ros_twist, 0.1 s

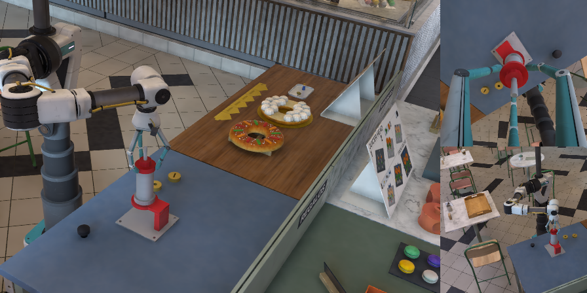R 475 -183 226, 0 0 -100, -97 -24 0, 62, tips 0 -36 199, 32 19 199, -33 19 199. Base. Camera 1108 -1410 1170, -26 81 -53, 93 36 9

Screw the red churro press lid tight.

twist: {linear: {x: 0.000, y: 0.000, z: 0.000}, angular: {x: 0.00, y: 0.00, z: -1.06}}
gripper: {position: 0.047}
thumb: {thumb_x: 0.000, thumb_y: 0.000, thumb_z: 0.000}
index: {index_x: 0.000, index_y: 0.000, index_z: 0.000}
middle: {middle_x: 0.000, middle_y: 0.000, middle_z: 0.000}
cmd_vel: {linear: {x: 0.000, y: 0.000}, angular: {z: 0.00}}
